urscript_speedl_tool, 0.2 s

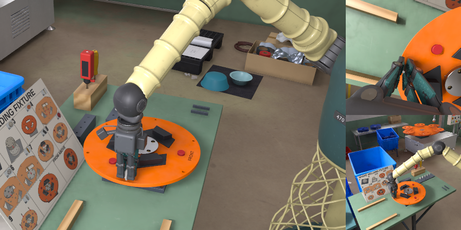R -62 794 1006, 0 100 -1, 22 1 98, 7. Base. Camera 911, 4 51 86, 100 -9 0

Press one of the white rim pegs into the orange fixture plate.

speedl(in_tool([0.000, -0.002, 0.008, 0.00, 0.00, 0.00]), a=5)
rq_move(254)
set_base([0.000, 0.000, 0.00])
